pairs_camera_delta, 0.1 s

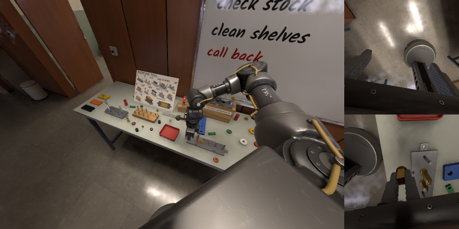R 107 138 721, -1 69 72, 25 -70 67, 13. L -574 130 258, 0 70 72, 88 -34 33, 110. Base. Head -28 46. Camera 746, 0 -70 -72

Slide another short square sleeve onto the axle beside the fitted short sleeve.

R: position x=+58 y=-1 z=+2 rotation rx=+0.0 ry=+2.1 rz=+2.2 grip=-7 | L: position x=+1 y=+0 z=+0 rotation rx=+0.0 ry=+0.0 rz=+0.1 | base forward=+0 left=+0 turn_left=+0.0
